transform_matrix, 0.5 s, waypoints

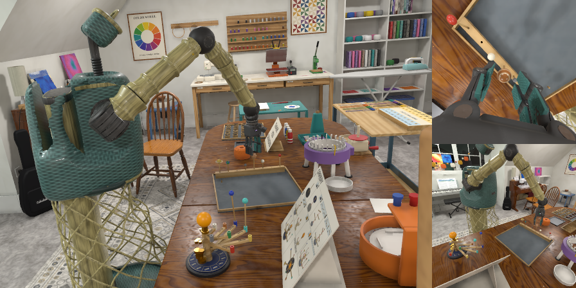R 772 33 907, 0 0 -100, -94 -33 0, 48. Base. Camera 132 -1646 1560, 24 92 -32, 96 -27 -8
matrix: 0.330 -0.944 0.002 0.772 -0.944 -0.330 -0.003 0.033 0.004 -0.001 -1.000 0.907; gripper: 0.048
base: 0.000 0.000 0.000

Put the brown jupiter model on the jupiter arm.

matrix: 0.329 -0.944 0.003 0.771 -0.944 -0.329 -0.003 0.033 0.004 -0.002 -1.000 0.882
